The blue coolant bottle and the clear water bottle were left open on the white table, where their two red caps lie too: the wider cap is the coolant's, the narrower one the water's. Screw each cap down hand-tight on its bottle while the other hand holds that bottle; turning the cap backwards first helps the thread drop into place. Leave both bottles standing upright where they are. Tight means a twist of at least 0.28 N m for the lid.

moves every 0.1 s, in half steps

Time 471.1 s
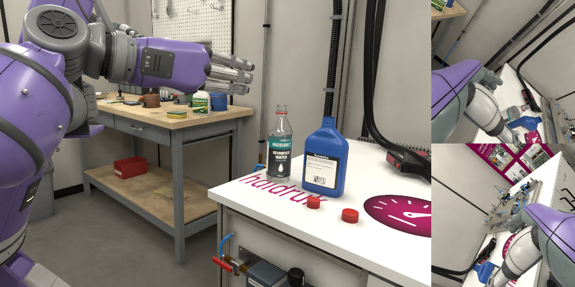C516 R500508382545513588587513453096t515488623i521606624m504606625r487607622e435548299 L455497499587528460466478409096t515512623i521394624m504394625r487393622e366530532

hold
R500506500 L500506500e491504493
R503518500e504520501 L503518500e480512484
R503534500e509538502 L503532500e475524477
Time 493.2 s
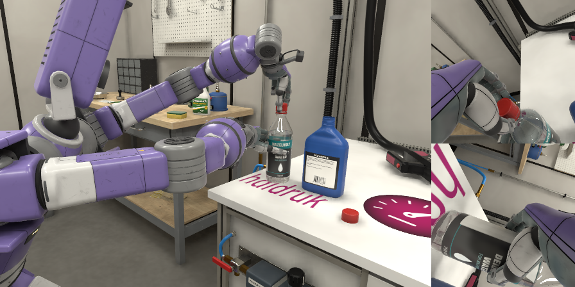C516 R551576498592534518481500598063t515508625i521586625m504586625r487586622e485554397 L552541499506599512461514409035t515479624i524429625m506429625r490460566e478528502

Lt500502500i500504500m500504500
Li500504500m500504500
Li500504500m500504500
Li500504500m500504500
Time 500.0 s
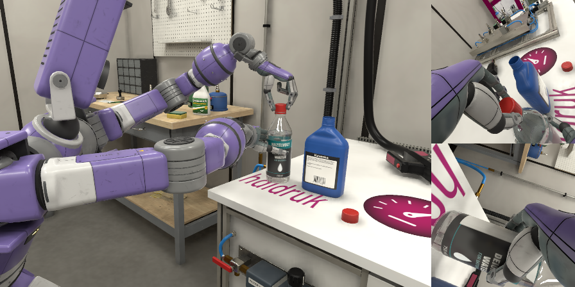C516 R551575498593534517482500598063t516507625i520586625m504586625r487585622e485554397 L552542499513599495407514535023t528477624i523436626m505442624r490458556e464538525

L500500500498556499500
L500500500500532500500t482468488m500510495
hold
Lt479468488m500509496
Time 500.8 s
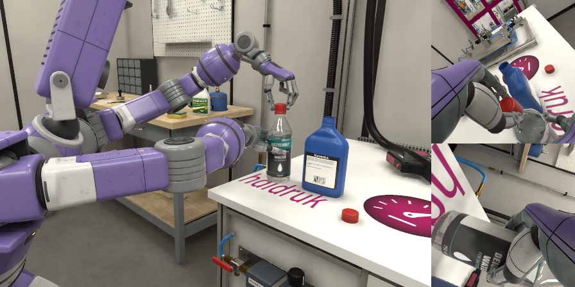C516 R551575498593534516483501599063t516507624i520586625m504586625r487585621e485554398 L552542499512599493414514550024t529477624i523435626m505442624r490457556e466538523

L500500500500494500500t500501500i500499500
Rt500528496i500485499m501492499r501496500 L500500500500494500500t499502500i500498500m500498500
Rt500509500i500495500m500497500r500499500 L500502500500494500500t499502500i500498500m500497500
Rt500499500i500501500m500501500r500501500 L500502500500492500500t497505500i500494499m500491500r500501502
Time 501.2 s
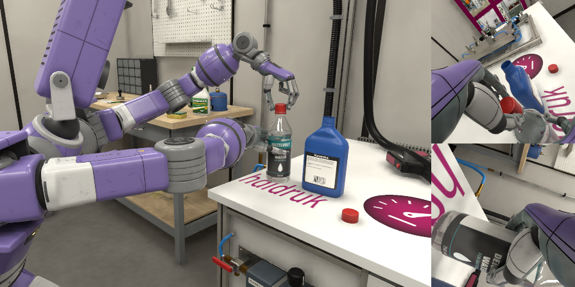C516 R551575498592534517481500598065t516506624i520586625m504586626r487585621e485554397 L552542499512599493412514545029t529479624i523432626m504439624r490457556e466538523

Ri500501500m500502500r500502500 Lt491509500i500489499m501482500r500501505
Rt500499500i500502500m500502500r500502500 Lt490513500i501486499m502475500r500501505
Ri500502500m500502500r500502500 Lt490508501m502483501r500501505
Rt500495500i500505500m500505500r500505500 Lt494503500m501493501r500501505
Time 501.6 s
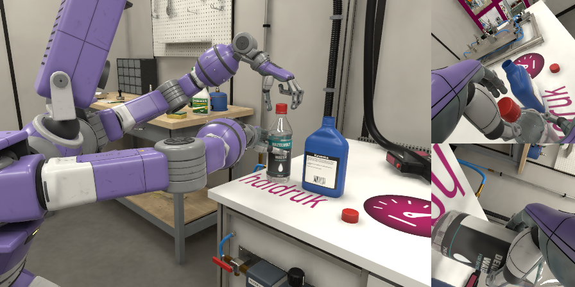C516 R551576498592534518481500598072t516503624i520590625m503590626r487589621e485554397 L552542499512599494411514544060t518491624i523418625m506415625r490459562e465539524

Rt500490500i500509500m500511500r500510500 Lt496499500r500501505
Rt500487500i501515499m501516499r501514499 Lm500502500r500501503
Rt500488499r500511500
Rr500507500
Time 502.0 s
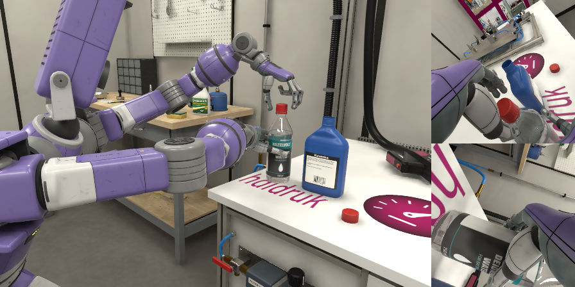C516 R551576498592534518481500598096t515489623i521605624m504606625r488603621e485554397 L552542499512599494411514544058t516490624i524417625m506417625r490460566e465539524

Rm500502500r500505500
Rr500503500
hold
hold
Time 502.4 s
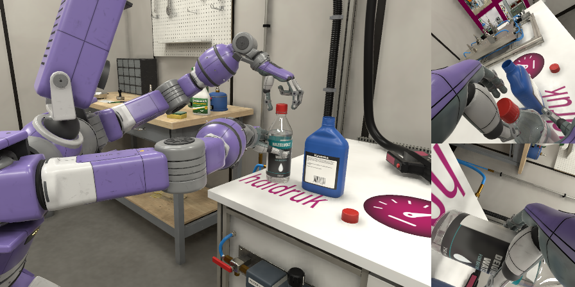C516 R551576498592534518481500598096t516487623i521606624m504607625r488607621e486554397 L552542499512599494411514544058t516490624i524417625m506417625r490460566e465539524

hold
R498500499
R487498497
R474494495 L500498500
R451490492 L500488500500504500500
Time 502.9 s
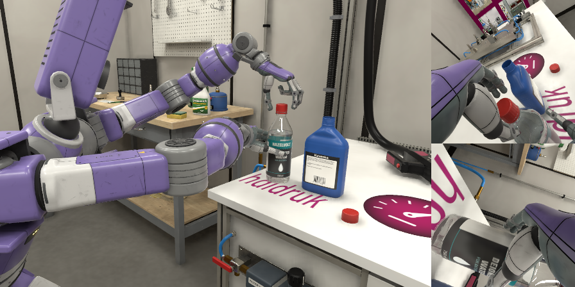C516 R547575498592534518481500598096t516487623i521606624m504607625r488607621e486554395 L552541499512599494411514544058t516490624i524417625m506417625r490460566e465539524

R433486485 L500476497
R431484468499498502500 L498468483500484500500
R439484449496496502500e513480439 L496466466498462499500
R458484421493494502500e513472413 L494480437497452500500
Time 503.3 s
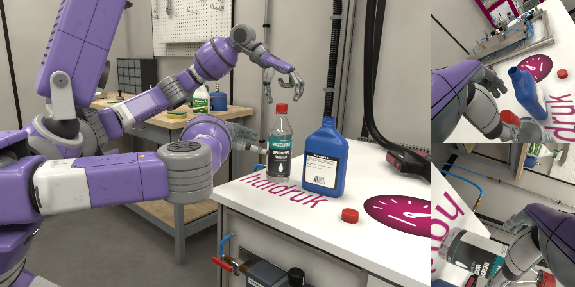C516 R533571489592535519479502598096t516487623i521606624m504607625r488607621e489553385 L551535494514599495405515528058t516490624i524417625m506417625r490460566e466535522

R475484399492494504500e508468397 L494502414496450499500t499501500i500499500m500499500e501484493
R489484384493496502500e499466385 L501522399496454499500
R497482381495498503500e489468384 L506532395493458499500
R501482376498502503500 L514544392489460501500
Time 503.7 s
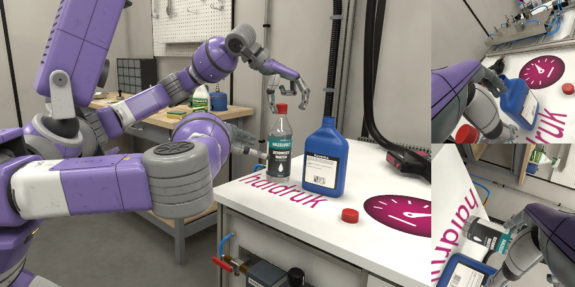C516 R530568465591537520476505597096t516487623i521606624m504607625r488607621e489547361 L552540472516599495401515495059t515490624i524416625m506416625r490460566e469532518

R507478378500506503500 L524548399486464502500
R509478379502510501500 L535560410483464505500
R507474381504514501500 L545564421481464505500
R506474380506514499500e450490402 L552574431482464504500
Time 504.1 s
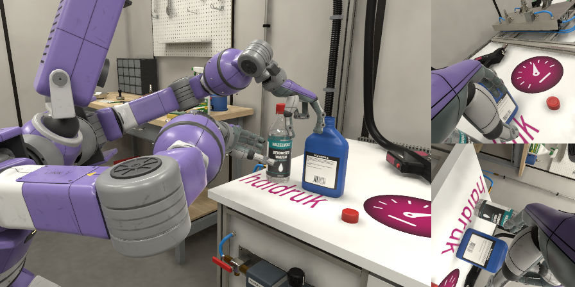C516 R531563438592537514484503599096t516487623i521606624m504607625r488607621e482545338 L560553453515598487406510467060t515491624i524416625m506416625r490460566e479534504

R504472378504512498500 L556580439483464502500e541530433
R499472379503510500500 L555586449483466499500e536534439
R496472382503510500500 L555586457485468496500e530534442
R494474388501508498500 L550590463488470493500
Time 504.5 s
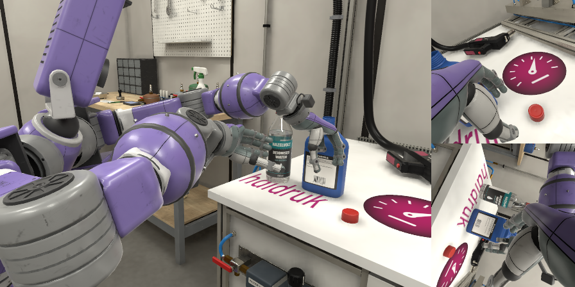C516 R531557413593535508491500600096t516487623i521606624m504607625r488607621e467543317 L572572442519596480418505444060t515491624i524416625m506416625r490460566e487541490

R492478394501506498500 L545584469490472490500
R492478420 L533560478493480489500
R494488452500502500500 L518540486496488492500
R499494479498502499500 L509520495
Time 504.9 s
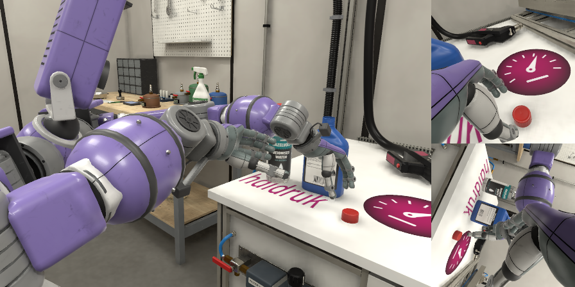C516 R529553398594534507493500600096t516487623i521606624m504607625r488607621e453543306 L578584437527594479426506433060t515491624i524416625m506416625r490460566e490548482

L506506499500498497500
R501500498 L500500500
R500500500 L498500499500500500500
L500502500
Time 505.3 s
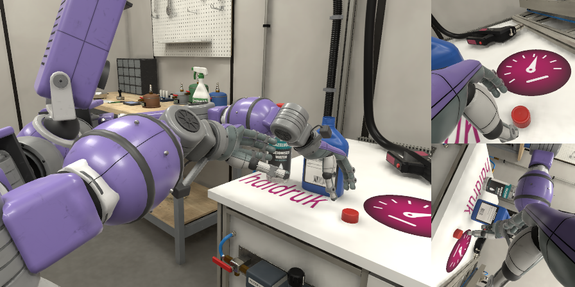C516 R529553397594534506493500600096t516487623i521606624m504607625r488607621e452543305 L578584437528594479426507433060t515491624i524416625m506416625r490460566e491549481

L508508496
L515518491
L521532486
L526542487500498500500
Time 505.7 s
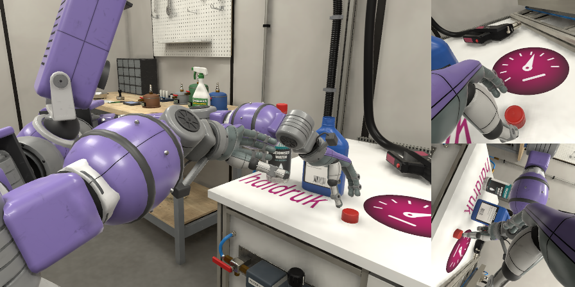C516 R529553397594534506493500600096t516487623i521606624m504607625r488607621e452543305 L582589435528594479426507433060t515491624i524416625m506416625r490460566e491551477

L521548489
L512544492
L505534497e502510491
L501520498
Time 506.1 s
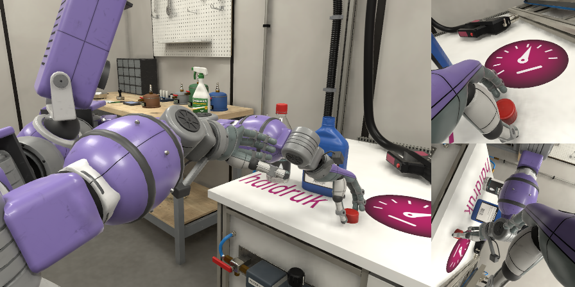C516 R529553397594534506493500600096t516487623i521606624m504607625r488607621e452543305 L584597433528594479427507432060t515491624i524416625m506416625r490460566e492555473

hold
L499504502
hold
Lt500494500i500505500m500505500
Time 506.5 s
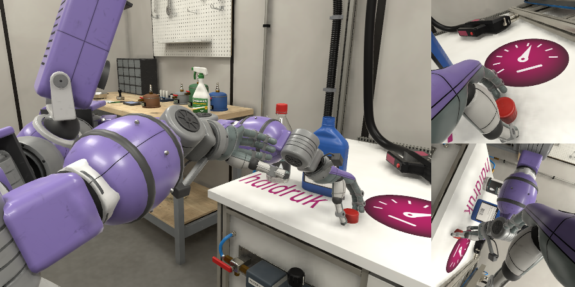C516 R529553397594534506493500600096t516487623i521606624m504607625r488607621e452543305 L584598434528594479427507432060t515491624i524416625m506416625r490460566e492556473

hold
Li500505500m500505500
Lt500496500i500505500m500505500
Lt500496500i500505500m500505500
